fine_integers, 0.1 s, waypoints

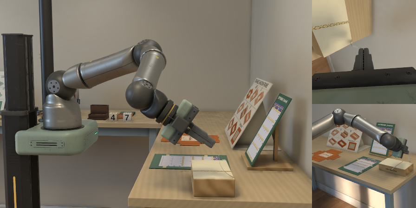R 587 -451 947, 83 3 -56, 56 2 83, 0. Camera 545 -1537 1178, -9 99 -12, 100 9 0
58665,-45078,94733,16095,16646,8871,0

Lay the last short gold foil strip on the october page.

60436,-44743,98405,16493,16326,8559,0
